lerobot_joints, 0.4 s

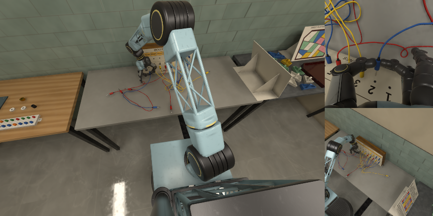R joints -14 46 10 84 -29 59 -60, 794 187 82, 4 -30 -95, -14 94 -31, 7, tips 0 -18 157, 30 95 176, 0 12 160, -30 95 176. Torso joints 495. Base. Camera 10 194 781, 52 -8 -85, -14 -99 0
{"j1.pos": -14.1, "j2.pos": 45.9, "j3.pos": 10.1, "j4.pos": 83.7, "j5.pos": -29.1, "j6.pos": 58.8, "j7.pos": -59.7, "grip.pos": 5, "thumb_x.pos": 0.0, "thumb_y.pos": -18.0, "thumb_z.pos": 156.7, "index_x.pos": 30.3, "index_y.pos": 95.4, "index_z.pos": 175.8, "middle_x.pos": 0.0, "middle_y.pos": 12.5, "middle_z.pos": 159.6, "ring_x.pos": -30.3, "ring_y.pos": 95.2, "ring_z.pos": 175.9, "t1.pos": 494.5, "forward.pos": 0.0, "left.pos": 0.0, "turn_left.pos": 0.0}

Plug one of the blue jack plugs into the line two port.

{"j1.pos": -14.3, "j2.pos": 46.6, "j3.pos": 9.8, "j4.pos": 82.7, "j5.pos": -29.3, "j6.pos": 58.5, "j7.pos": -59.5, "grip.pos": 0, "thumb_x.pos": 0.0, "thumb_y.pos": -7.4, "thumb_z.pos": 151.1, "index_x.pos": 30.3, "index_y.pos": 95.0, "index_z.pos": 176.0, "middle_x.pos": 0.0, "middle_y.pos": -6.5, "middle_z.pos": 147.6, "ring_x.pos": -30.3, "ring_y.pos": 94.9, "ring_z.pos": 176.1, "t1.pos": 494.5, "forward.pos": 0.2, "left.pos": 0.0, "turn_left.pos": 0.0}
